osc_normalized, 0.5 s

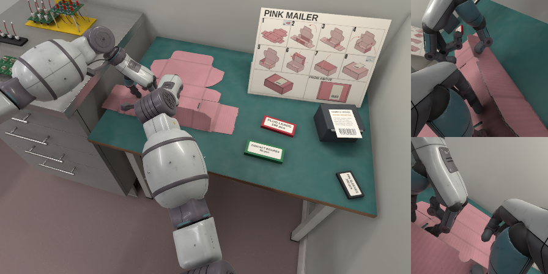R 736 -153 62, 34 -1 -94, 94 -4 34, 29, tips 24 22 136, 25 89 135, 8 54 93. L 777 -31 21, 11 1 -99, 5 100 2, 17, tips 19 -27 151, 25 -74 150, 9 -54 87. Base. Camera 131 -373 740, 57 10 -82, 17 -98 0

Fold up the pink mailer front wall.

[-0.313, -0.085, -0.012, 0.055, 0.100, -0.012, 0.83, 0.012, 0.089, -0.033, 0.015, -0.065, -0.021, 0.000, -0.001, -0.040, 0.002, 0.008, 0.276, -0.062, 0.028, 0.308, 0.78, 0.005, 0.132, -0.042, -0.006, -0.108, -0.064, 0.001, -0.007, 0.023, 0.000, -0.001, -0.001]
